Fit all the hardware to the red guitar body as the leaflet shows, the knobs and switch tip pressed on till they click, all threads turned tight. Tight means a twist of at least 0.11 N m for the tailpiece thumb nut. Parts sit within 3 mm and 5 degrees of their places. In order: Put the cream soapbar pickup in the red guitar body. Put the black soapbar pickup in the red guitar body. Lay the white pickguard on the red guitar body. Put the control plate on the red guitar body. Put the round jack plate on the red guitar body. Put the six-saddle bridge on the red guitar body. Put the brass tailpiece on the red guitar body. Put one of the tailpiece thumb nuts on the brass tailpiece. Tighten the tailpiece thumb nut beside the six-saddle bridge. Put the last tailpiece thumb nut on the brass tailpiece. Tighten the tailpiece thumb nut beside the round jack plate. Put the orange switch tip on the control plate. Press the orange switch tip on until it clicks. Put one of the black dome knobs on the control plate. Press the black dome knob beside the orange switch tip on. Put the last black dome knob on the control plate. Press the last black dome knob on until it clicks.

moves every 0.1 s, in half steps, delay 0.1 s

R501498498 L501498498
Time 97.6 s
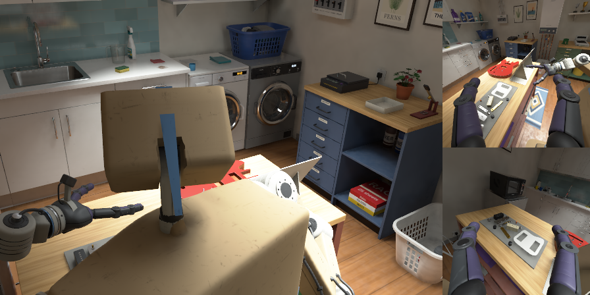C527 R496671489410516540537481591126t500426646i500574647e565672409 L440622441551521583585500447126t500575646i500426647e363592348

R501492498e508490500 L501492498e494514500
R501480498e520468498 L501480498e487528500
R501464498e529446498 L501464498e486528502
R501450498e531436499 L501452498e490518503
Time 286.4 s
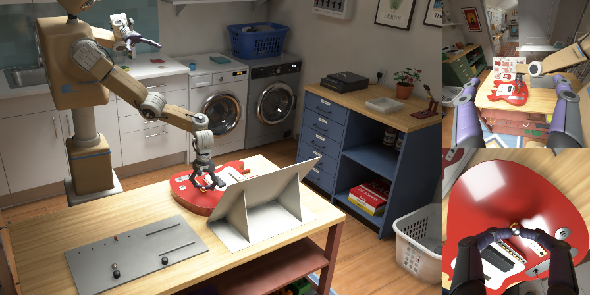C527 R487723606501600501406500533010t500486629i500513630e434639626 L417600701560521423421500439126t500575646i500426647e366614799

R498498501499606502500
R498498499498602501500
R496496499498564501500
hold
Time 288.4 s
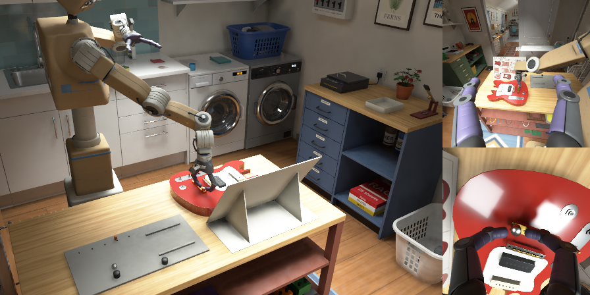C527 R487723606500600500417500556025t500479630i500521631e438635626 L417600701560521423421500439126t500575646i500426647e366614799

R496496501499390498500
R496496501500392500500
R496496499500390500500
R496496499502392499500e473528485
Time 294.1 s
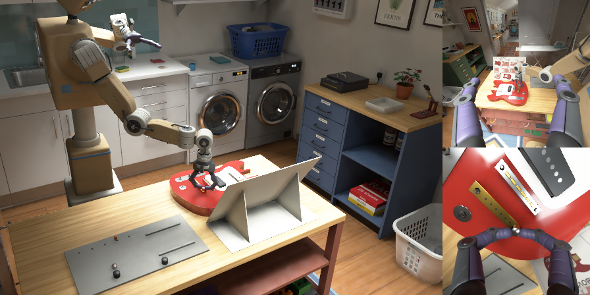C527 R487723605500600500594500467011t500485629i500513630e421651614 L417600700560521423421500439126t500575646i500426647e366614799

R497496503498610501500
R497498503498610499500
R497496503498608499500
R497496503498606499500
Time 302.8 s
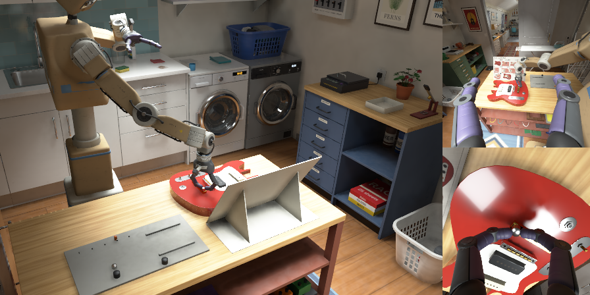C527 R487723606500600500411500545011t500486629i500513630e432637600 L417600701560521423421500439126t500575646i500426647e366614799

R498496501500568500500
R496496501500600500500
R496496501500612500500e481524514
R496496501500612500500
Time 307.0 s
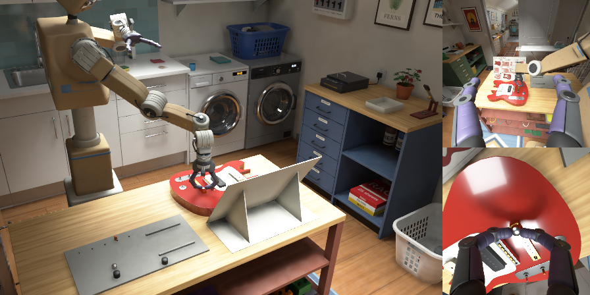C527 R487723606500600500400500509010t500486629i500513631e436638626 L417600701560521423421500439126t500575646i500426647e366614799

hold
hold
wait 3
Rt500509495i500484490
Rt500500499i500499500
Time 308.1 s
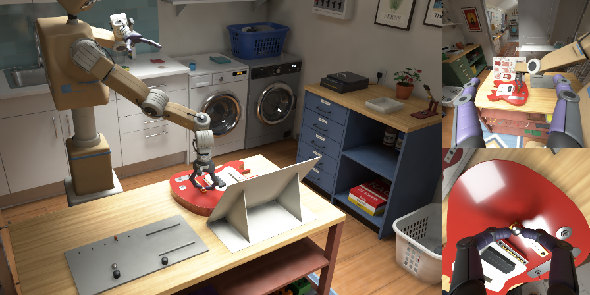C527 R487723606500600500403500525016t500483629i500516631e437636626 L417600701560521423421500439126t500575646i500426647e366614799

Rt500495500i500506500
Rt500499500i500502500
Rt500501500
Ri500499500
Rt500501500
hold
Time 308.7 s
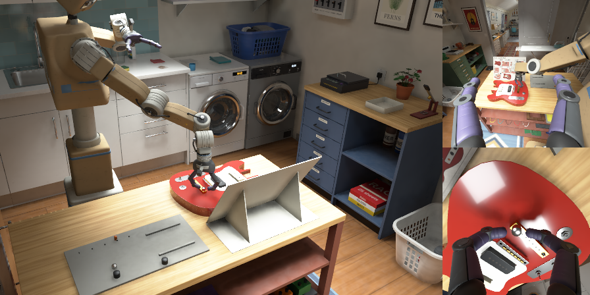C527 R488723606500600500403500525028t500477630i500522631e437636626 L417600701560521423421500439126t500575646i500426647e366614799

hold
R496480501500456500500
R496464501498414501500e486516502
R494452500498396501500t500499500
R494448500500394500500
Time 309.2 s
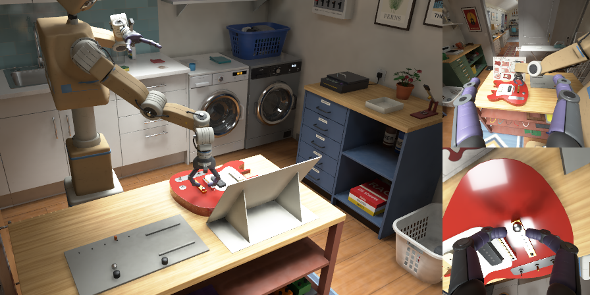C527 R488719606500600499401500485028t500477630i500522631e435638627 L417600700560521423421500439126t500575646i500426647e366614799

R496458501501394502500
R496470501501402502500
R496468499501438502500e488514474
R496462499502478499500e494508473
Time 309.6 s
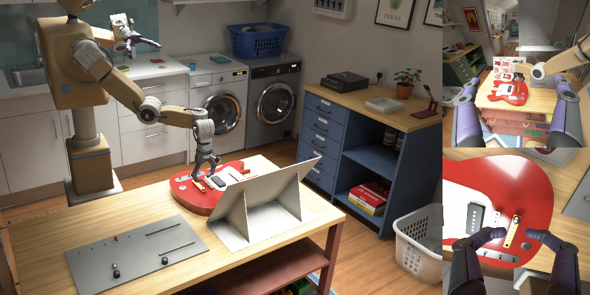C527 R488711606500600499436499423029t500477630i500522631e431642624 L417600701560521423421500439126t500575646i500426647e366614799

R496472499e500500485
R496486501
hold
hold
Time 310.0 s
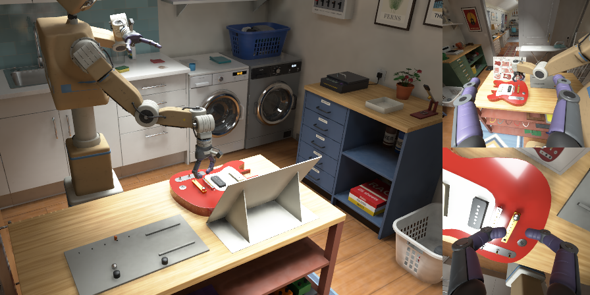C527 R488707606500600500439500421029t500477630i500522631e430644619 L417600700560521423421500439126t500575646i500426647e365614799

R496498499
R488502487501502502500
R477510467504506505500
R464516444504512507500e489510472
R451522423507516508500e479516458
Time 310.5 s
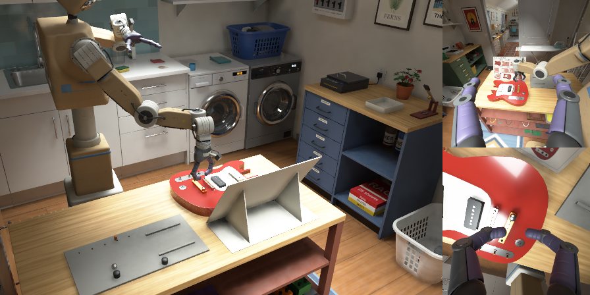C527 R486708602499600501438500422029t500477630i500522631e430644618 L417600701560521423421500439126t500575646i500426647e366614799

R438524400507520508500e472516448
R426522381509522508500e467514441
R415516365507524508500e462510432
R405504355504528507500e459506427
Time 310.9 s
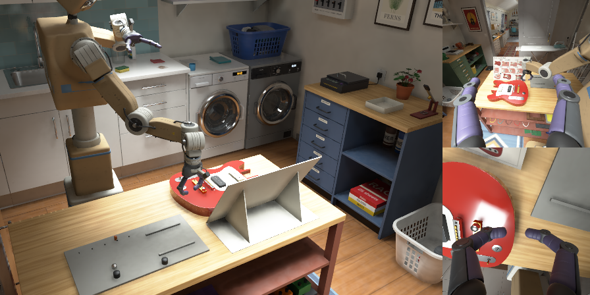C527 R473714581493599508427500431029t500476630i500522631e423648606 L417600700560521423421500439126t500575646i500426647e366614799

R397488348501530504500e453502422
R389472342498528501500e449496422
R385456345496526499500e447488424
R391444358493524498500e451480429
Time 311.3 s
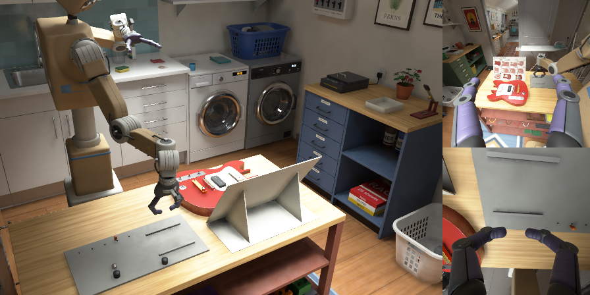C527 R448712545492599512413499450029t500476630i500522631e409648586 L417600700560521423421500439126t500575646i500426647e365614799

R397434368491522497500e455476434
R406428385490520495500e457474442
R418426402488516495500
R430432423488512495500
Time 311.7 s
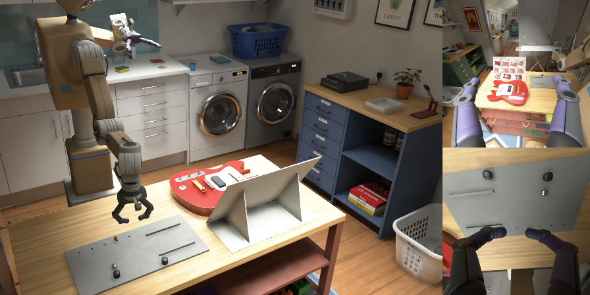C527 R429700520497600508407500463029t500476630i500522631e402644576 L417600700560521423421500439126t500575646i500426647e365614799

R444442442491508497500
R460454458491506499500
R474470477
R487486491498502501500
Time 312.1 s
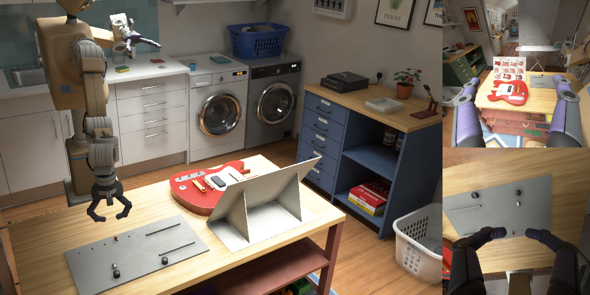C527 R416687505500600501405500470029t500477630i500522631e396638568 L417600700560521423421500439126t500575646i500426647e365614799

hold
hold
hold
hold
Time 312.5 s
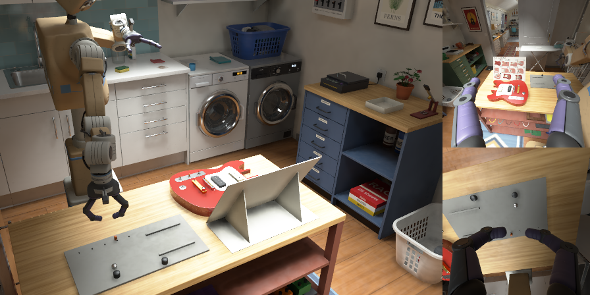C527 R416686504500600500404500471029t500476630i500522631e396638568 L417600700560521423421500439126t500575646i500426647e365614799

hold
R498498501
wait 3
R497500503 L496502501
R497510503e502512499 L496512501e501514498
R498524501e503526497 L496524501e504526499
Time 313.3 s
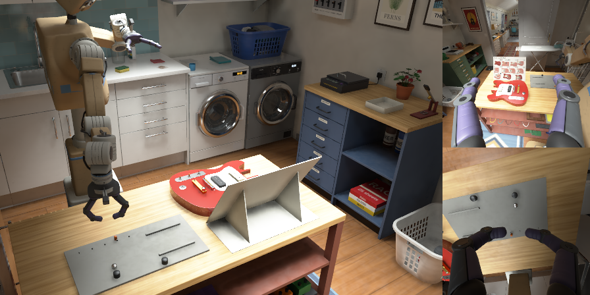C527 R416687504500600500404500471029t500476630i500522631e396638568 L417600700560521423421500439126t500575646i500426647e365615799

R498536501e503536497 L496536501e504538499
R496546501e504540499 L496546501e501550498
R496550501e504540499 L496550501e497556497
R496544501e504538499 L496546501e499550498
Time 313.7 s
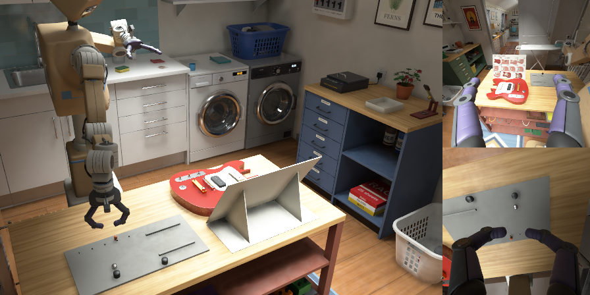C527 R416695504500600500404500471029t500476630i500522631e396645567 L417608700560521423421500439126t500575646i500426647e365623799

R498536501e504536499 L496538501e501542498
R498534501e504536499 L496536501e504538499
R498536501e503538497 L496538501e504540499
R496538501e503540497 L496538501e504540499
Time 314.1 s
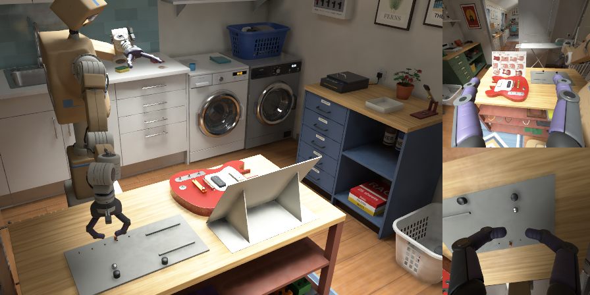C527 R416705504500600500404500471029t500476630i500522631e397654567 L417618700560521423421500439126t500575646i500426647e364633799

R496542501e504542499 L496542501e501544498
R496538501e504538499 L496540501e501542498
R499538502e504538499 L496538501e503542497
R498536501e504536499 L496536501e504540499
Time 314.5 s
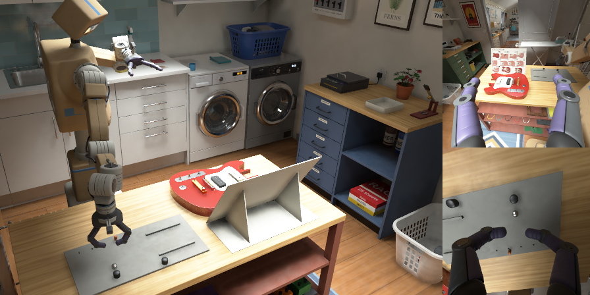C527 R416714504500600500404500471029t500476630i500522631e397663567 L417627700560521423421500439126t500575646i500426647e364642799

R496536501e503536497 L496536501e504538499
R496534501e503536497 L497536503e504538499
R499534502e503538497 L496534501e506536498
R499526502e501536496 L496526501e510528499
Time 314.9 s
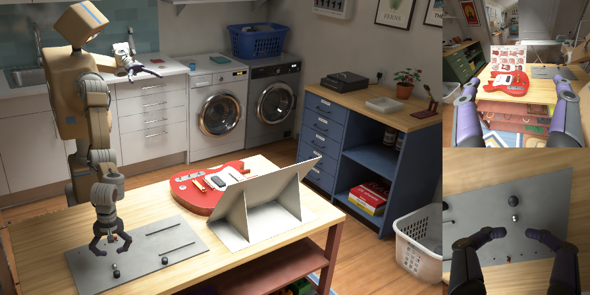C527 R416723504500600500404500471029t500476630i500522631e397671567 L417636701560521423421500439126t500575646i500426647e365651799

R496512501e501522496 L496514501e508516500
R496502501e503506497
Re504496499
hold
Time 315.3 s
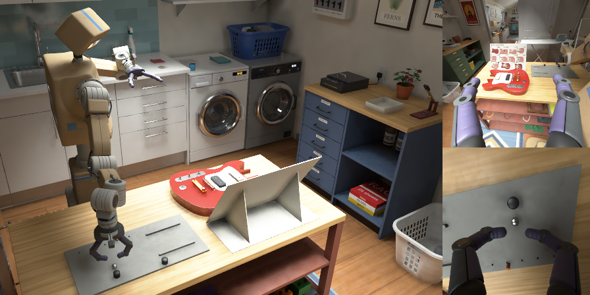C527 R416726504500600500404500471029t500476630i500522631e397676566 L417639700560521423421500439126t500575646i500426647e366654799

hold
hold
hold
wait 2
R501522502
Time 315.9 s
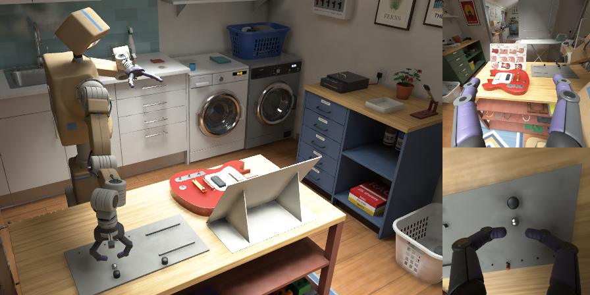C527 R416727504500600500404500471029t500476630i500522631e397676566 L417640700560521423421500439126t500575646i500426647e366654799

R502546501
R501546502498500499500
R498530501498500499500
R496516501
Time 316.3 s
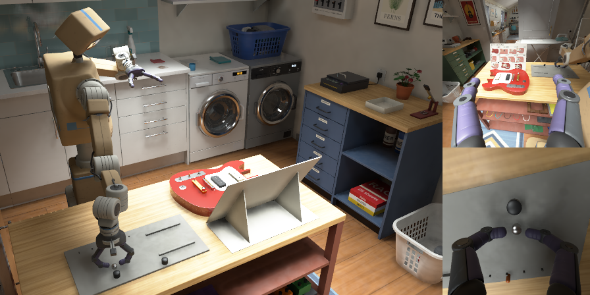C527 R416735504500600500404500471029t500476630i500522631e399677568 L417640700560521423421500439126t500575646i500426647e366654799

hold
R499498502
hold
Rt500506500i500494500
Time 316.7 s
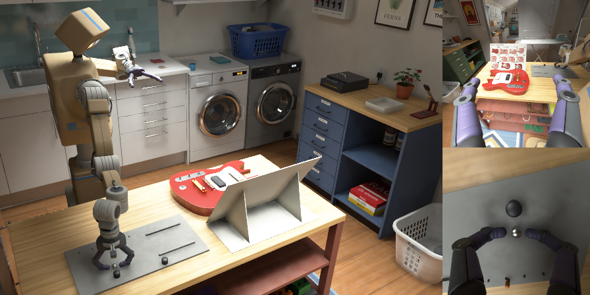C527 R417737504500600500404500471029t500476630i500522631e400677568 L417640700560521423421500439126t500575646i500426647e366654799

Rt500501500i500499500
Rt500504499i500494498
Rt500508500i500495500
Rt500509500
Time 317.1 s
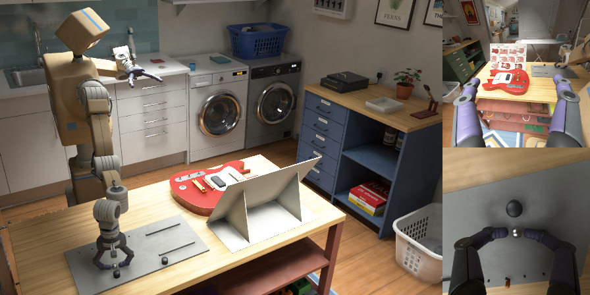C527 R417737504500600500404500471021t500480630i500518630e400677568 L417640700560521423421500439126t500575646i500426647e366654799

Rt500502501i500496501
Rt500497499i500498499
Rt500501497i500492495
Rt500506495i500488493
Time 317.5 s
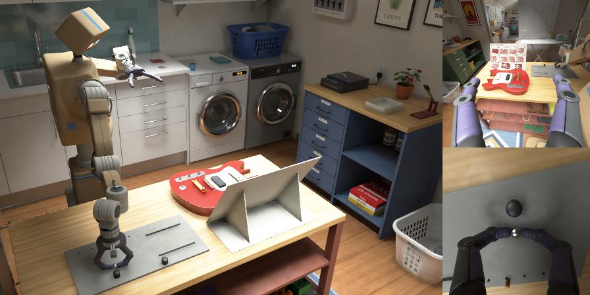C527 R416737505500600500404500471015t500483630i500515631e400677568 L417640701560521423421500439126t500575646i500426647e366654799

Rt500508496i500488494
Rt500509496i500489495
Ri500489495
Rt500508497i500488494
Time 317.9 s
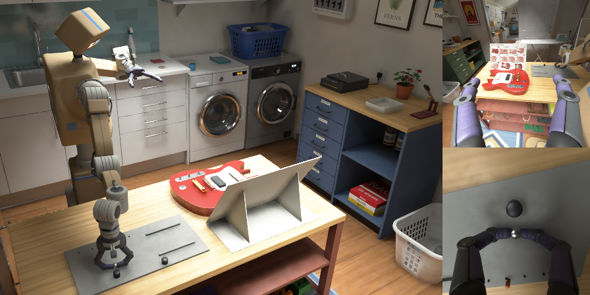C527 R417737505500600500404500471011t500485628i500513629e400677568 L417640700560521423421500439126t500575646i500426647e366654799

hold
hold
R496488501
R496478501
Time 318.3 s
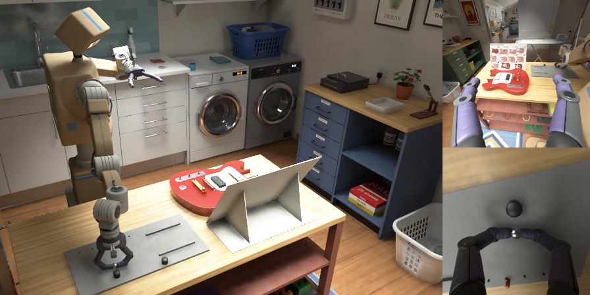C527 R416736505500600500404500471011t500486629i500513630e400677568 L417640700560521423421500439126t500575646i500426647e366654799

R498468501
R498464501
R496474501
hold
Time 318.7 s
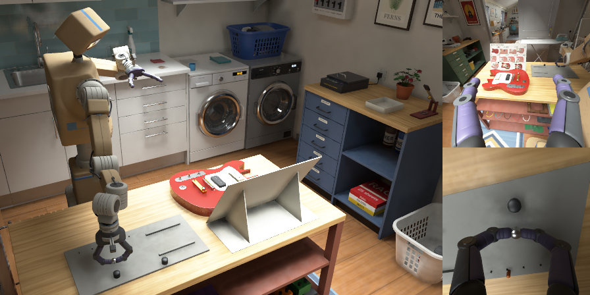C527 R416730504500600499404500471011t500486629i500513630e398677567 L417640700560521423421500439126t500575646i500426647e366654799

R499496502
hold
hold
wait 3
R496492501 L496494501
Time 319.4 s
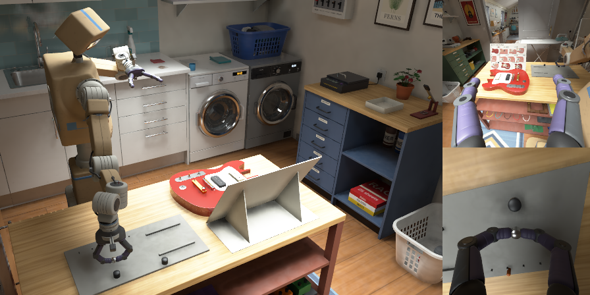C527 R416730505500600500404500471011t500486629i500513630e398677567 L417640700560521423421500439126t500575646i500426647e366654799

R496482501e503482497 L496484501e501486498
R498470501e506464498 L496470501e499474498
R498456501e506452498 L496456501e499460498
R496446501e503450497 L496448501e504450499
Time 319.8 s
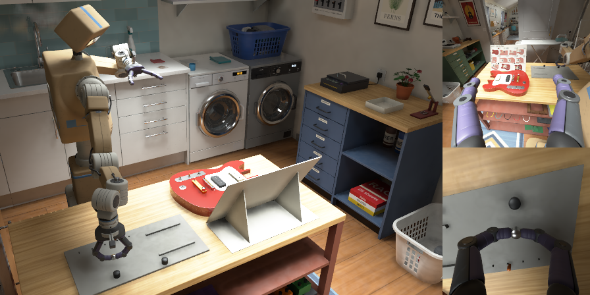C527 R417726504500600500404500471011t500486629i500513630e398673567 L417635700560521423421500439126t500575646i500426647e366651799

R496444501e501452496 L496446501e506448498
R498446501e501454496 L498448501e506450498
R498456501e503456497 L498456501e501458498
R498458501e504456499 L496458501e499462498
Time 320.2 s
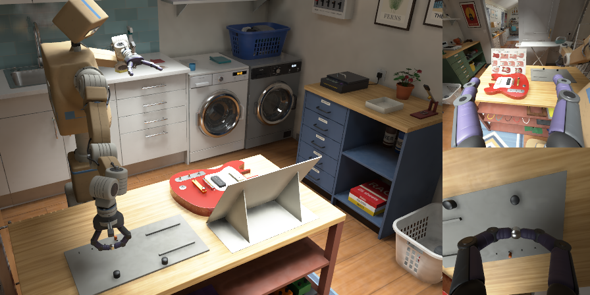C527 R416715504500600500404500471011t500486629i500513630e398663566 L417624700560521423421500439126t500575646i500426647e366640799

R497456503e504454499 L497456503e501460498
R497454503e504454499 L497456503e501460498
R496458501e504456499 L496460501e501462498
R496456501e504454499 L496458501e501460498
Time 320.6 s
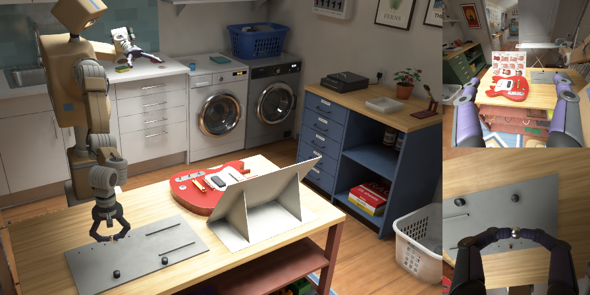C527 R416706504500600500404500471011t500486629i500513630e398654566 L417616701560521423421500439126t500575646i500426647e366632799

R497456503e504454499 L496458501e501460498
R497462503e506454500 L496462501e499466498
R498472501e508460500 L496472501e497476497
Re506480500
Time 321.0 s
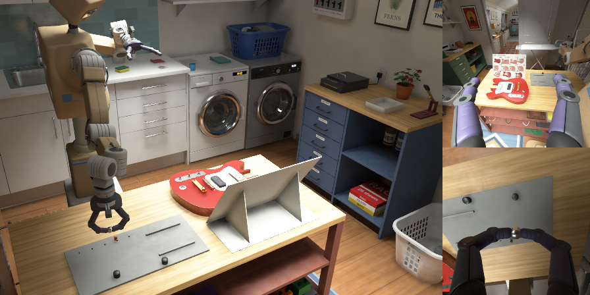C527 R416698504500600500404500471011t500486629i500513630e399644566 L417608700560521423421500439126t500575646i500426647e366623799

hold
hold
hold
hold
B504504500
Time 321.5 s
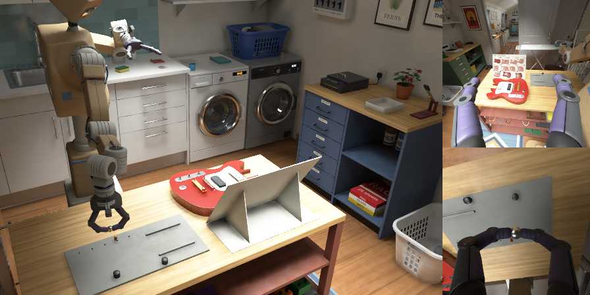C527 R417698504500600500404500471011t500486629i500513630e399642566 L417607700560521423421500439126t500575646i500426647e365622799

B512514500
B521525500
B528533500
B530535500
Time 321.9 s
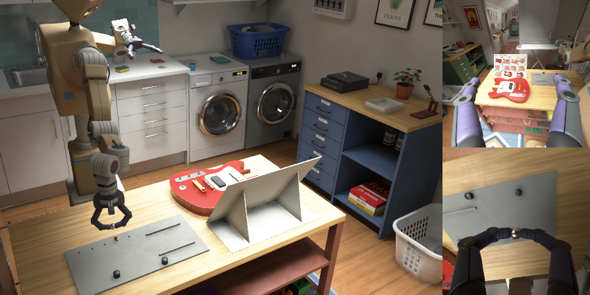C527 R418698511500600500404500471011t500486629i500513630e401643574 L419607706560521423421501438126t500575646i500426647e366622807

Rt500507497i500487492 B526531500
B517521501
hold
hold
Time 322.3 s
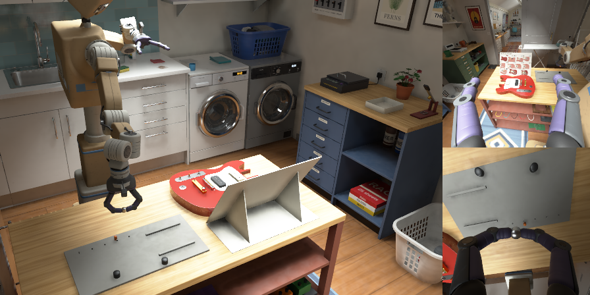C527 R423697529500600499404500471011t500486629i500513629e406642589 L424607726560521423421499439126t500575646i500426647e371622821

hold
hold
hold
hold
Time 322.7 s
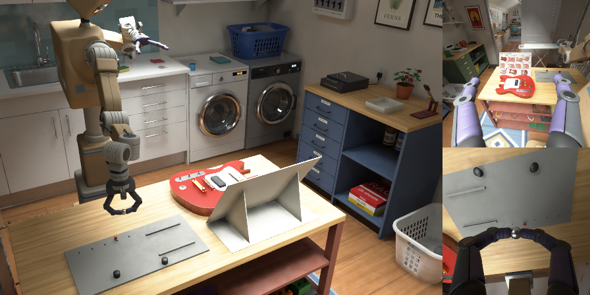C527 R423698528500600500404500471011t500486629i500513629e406642590 L423607724560521423421500439126t500575646i500426647e371622822

hold
hold
hold
hold
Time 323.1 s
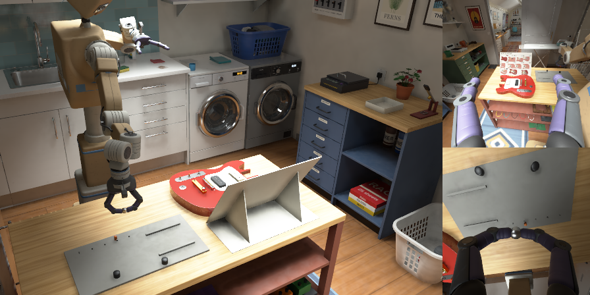C527 R423698528500600500404500471011t500486629i500513629e406642590 L423607724560521423421500438126t500575646i500426647e371622822

R513496521495496497500
R530498543491492497500
R547502565486486496500
R558506579484484495500
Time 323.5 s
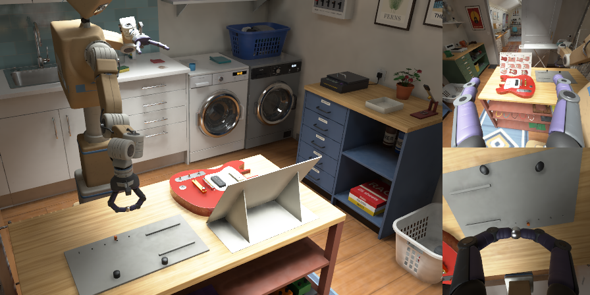C527 R426698532501600496405500468011t500486629i500513629e404647594 L423607724560521423421500438126t500575646i500426647e371622822

R569512594485480492500
R573514603489478491500
R570512606491480492500
R567512609494482494500
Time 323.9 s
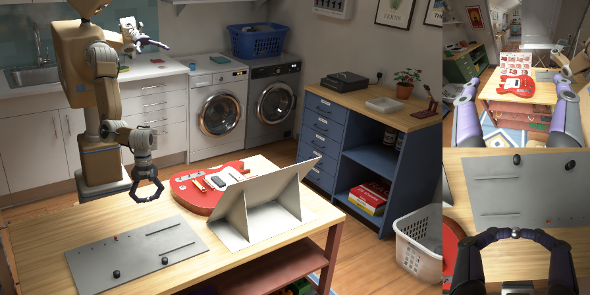C527 R443701553507598484411499454011t500486629i500513629e398660607 L423607724560521423421500438126t500575646i500426647e371622822

R566514612496482495500
R561514609499482498500
R560514613504482499500
R555512613506482500500
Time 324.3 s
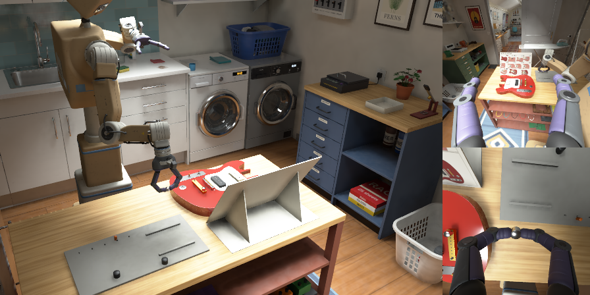C527 R456704574511598482417499444011t500486629i500513629e398663612 L423607724560521423421500438126t500575646i500426647e371622822

R555512617509482503500
R550510616511484507500
R548512615513486509500
R543514612516486510500
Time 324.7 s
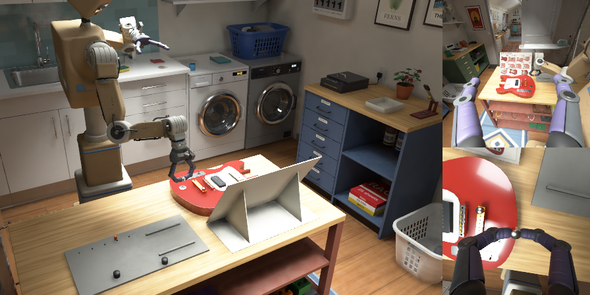C527 R468707598509599488425499434011t500486629i500513629e404663617 L423607724560521423421500438126t500575646i500426647e371622822

R535522600514488510500
R527532582512490511500
R516542554509494508500
R507542529505498503500
